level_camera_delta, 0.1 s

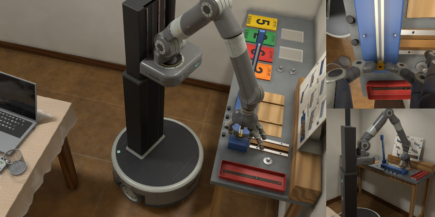R 389 1423 1135, 0 100 0, 94 0 -33, 15, tips 0 -21 157, 30 107 170, 0 18 160, -30 107 170. Base. Camera 1495, 2 74 67, 100 -2 0

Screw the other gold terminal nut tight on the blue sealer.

R500500500500557500485t500507497i500492505m500487494r500492505
